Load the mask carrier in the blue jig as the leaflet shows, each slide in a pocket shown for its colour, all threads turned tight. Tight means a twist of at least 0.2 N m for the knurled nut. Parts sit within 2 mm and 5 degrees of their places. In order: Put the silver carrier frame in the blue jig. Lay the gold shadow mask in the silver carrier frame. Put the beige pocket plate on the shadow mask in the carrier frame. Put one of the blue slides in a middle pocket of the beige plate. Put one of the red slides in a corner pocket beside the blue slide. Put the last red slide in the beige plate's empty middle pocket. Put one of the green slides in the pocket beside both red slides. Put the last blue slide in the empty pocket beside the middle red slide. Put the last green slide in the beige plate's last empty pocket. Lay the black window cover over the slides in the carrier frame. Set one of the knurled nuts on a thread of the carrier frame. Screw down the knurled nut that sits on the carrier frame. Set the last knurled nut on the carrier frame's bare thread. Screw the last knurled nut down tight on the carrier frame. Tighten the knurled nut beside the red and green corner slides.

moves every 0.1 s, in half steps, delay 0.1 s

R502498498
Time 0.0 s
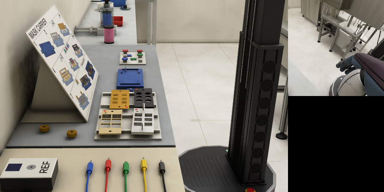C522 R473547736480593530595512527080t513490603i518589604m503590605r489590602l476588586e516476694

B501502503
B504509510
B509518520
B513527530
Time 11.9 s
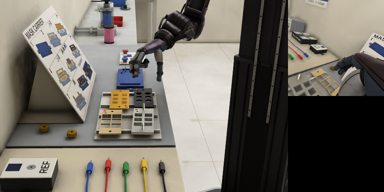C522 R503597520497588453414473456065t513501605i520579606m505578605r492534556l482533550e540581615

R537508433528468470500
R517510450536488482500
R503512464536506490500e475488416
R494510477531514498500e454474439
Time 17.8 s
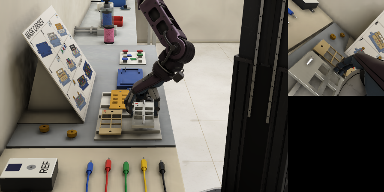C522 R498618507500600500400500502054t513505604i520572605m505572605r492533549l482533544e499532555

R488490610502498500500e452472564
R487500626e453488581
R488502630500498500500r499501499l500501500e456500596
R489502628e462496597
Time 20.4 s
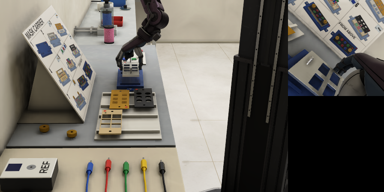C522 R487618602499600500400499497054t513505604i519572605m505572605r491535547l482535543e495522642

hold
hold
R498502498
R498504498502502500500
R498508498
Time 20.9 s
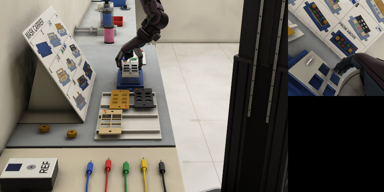C522 R486618602499600500400499497054t513505604i519572605m505572605r491535547l482535543e494522642

R500510498
R500514498
R502516498t501524497i500488499m500488498r500501500
R502518498t501514497i500489499m500489499
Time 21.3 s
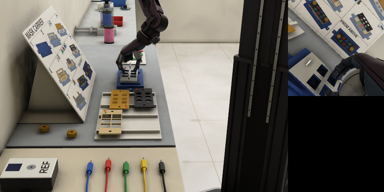C522 R486621602499600500400499498025t514524602i519562604m505562603r491535547l482535543e494524640

R500514498t499496502i501498501m500499502r500499508l501498507
R500508498t499495503i501498501m500499502
R502498498500500500500t499495503i501499501m500499502
Ri501498501l500500502
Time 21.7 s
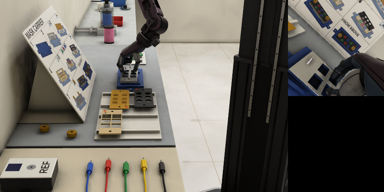C522 R486622602498600500400498498019t513525604i519556605m506557603r491534554l482533549e493525639

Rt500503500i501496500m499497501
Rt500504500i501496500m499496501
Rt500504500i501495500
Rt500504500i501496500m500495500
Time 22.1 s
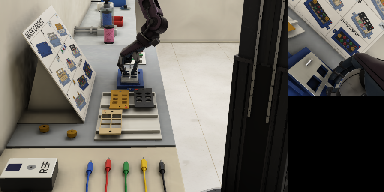C522 R486622602498600500400498498013t513528604i519553605m505554605r491534555l482533550e494525639

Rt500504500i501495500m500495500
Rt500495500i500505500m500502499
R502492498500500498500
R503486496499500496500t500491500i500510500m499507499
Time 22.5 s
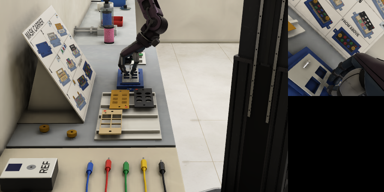C522 R486622602499600500400499498008t513530604i520549605m506552606r491534555l482533550e493525639

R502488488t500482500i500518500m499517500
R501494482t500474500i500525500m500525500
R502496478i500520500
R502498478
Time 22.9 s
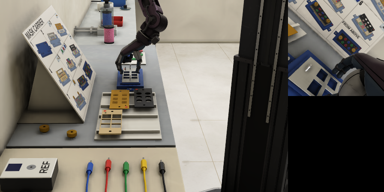C522 R486620600501600500400501498053t513507605i520574606m505573605r491534555l482533550e493524640

R504498476
R504500478
R502500478
R502500478
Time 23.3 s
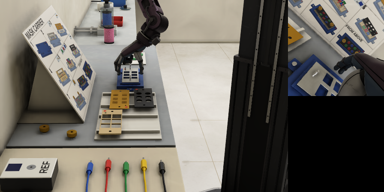C522 R487620595501600500400501498068t513499604i520580606m505580605r491534555l482533550e492526637

R502498478
R504498480
hold
hold
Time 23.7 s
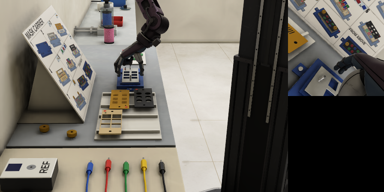C522 R487620591501600500400501498068t513499604i520580606m505580605r491534555l482533550e491527635

R500500498
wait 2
R501478494500490500500t500502500i500499500m500499500
R500460488500478500500t500505500m500497500
R498464477500458500500t500501500i500501500m500499500
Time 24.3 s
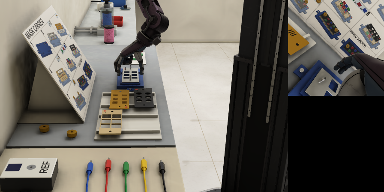C522 R487617591501600500400501494067t513500604i520579606m505579605r491534555l482533550e491527635

R496480469500438500500i500499500
R495492462500426500500
R495498462500424500500
R495500460500422500500
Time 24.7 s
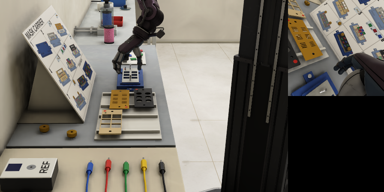C522 R486614584501600500412501452066t513500604i520578606m505579605r491534555l482533550e493521640

R495498460498422500500e496486497
R495498460498424500500
R495500460498424500500
R497500463500424498500
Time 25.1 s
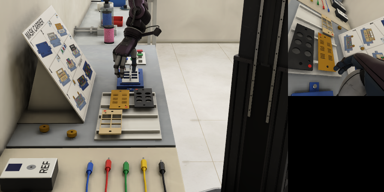C522 R484614577500600500450501414066t513500604i520578606m505579605r491534555l482533550e493519640

R497500461500424498500
R495498458498424500500
R493498458498424500500
R493498460500424500500
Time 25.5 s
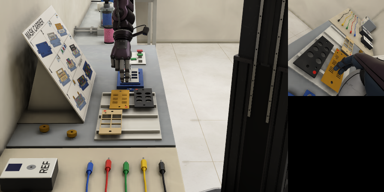C522 R483614569501600500501500400066t513500604i520578606m505579605r491534555l482533550e487516631

R495500460500424500500e475502424
R497500463500424500500e485518438
R498502465500424500500e492530446
R497502463500422500500e495536440
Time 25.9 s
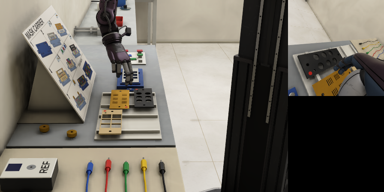C522 R482614561500600500553500415066t513500604i520578606m505579605r491534555l482533550e482516616

R497506463500424500500e498540435
R497506461500424500500e500538423
R499506461500426500500
R499506463500426500500
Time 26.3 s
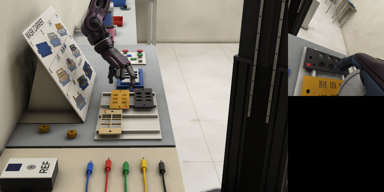C522 R480615554500600500589500455066t513500604i520578606m505579605r491534555l482533550e481523603

R498508467500430500500
R499506473500446500500
R500502480500462500500
R502500490502480500500
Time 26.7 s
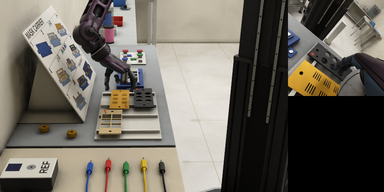C522 R479617547501600500600499497066t513500604i520578606m505579605r491534555l482533550e484529586

hold
hold
hold
hold
hold
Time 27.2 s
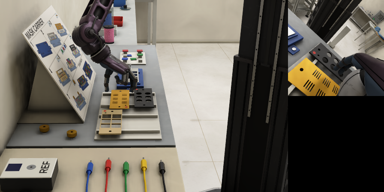C522 R479617546501600501600499503066t513500604i520578606m505579605r491534555l482533550e485530582

hold
R502498502
hold
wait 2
R504514501
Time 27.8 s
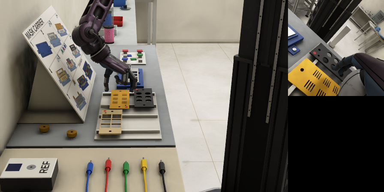C522 R479617547501600501600499502066t513500604i520578606m505579605r491534555l482533550e485530582

R504530501
R504532501
R504526501
R504522501
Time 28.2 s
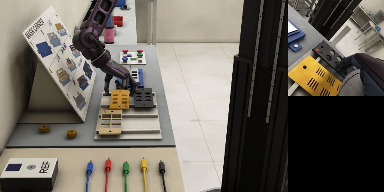C522 R479621547501600501600499502066t513500604i520578606m505579605r491534555l482533550e487534580

R502518500
R502510500498500502500
hold
Rm500500501
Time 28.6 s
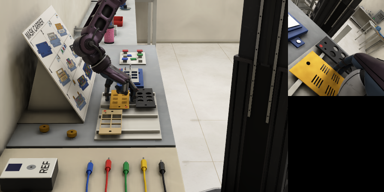C522 R480625547501600500600499502066t513500604i520578606m505578605r491534555l482533550e489537579

hold
Rt500505500i500496500m500495500
hold
Rt500505500i500496500m500495500
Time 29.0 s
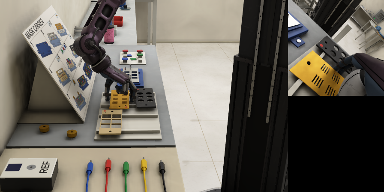C522 R479625547501600500600499502061t513502604i520576606m505576605r491534555l482533550e489537579

Rt500505500i500496500m500495500
Rt499500500i500496500m500499500
Rt500502500i500501500
Rt500503500i500501500l500500499
Rm500499500r500500499
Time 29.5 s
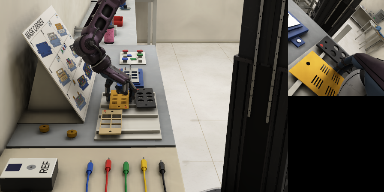C522 R479625547500600500600500502057t513504604i520573606m505574605r491534555l482533550e489537579

Ri500499500
Rl501500499
Rr500500499
hold
R502490498
R502472498
